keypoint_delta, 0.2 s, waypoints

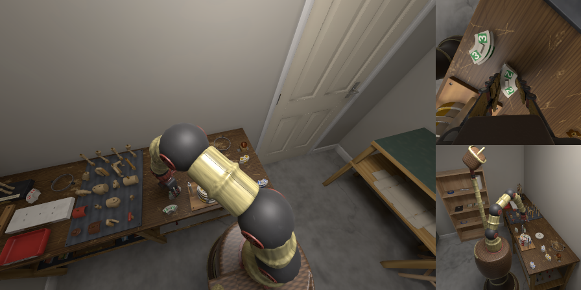R -260 901 351, 0 100 0, -79 0 62, 39. Base. Head -13 52. Camera 1766, 0 79 61, 100 0 0

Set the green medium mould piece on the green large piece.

R500500500489499508510499492 B500500500
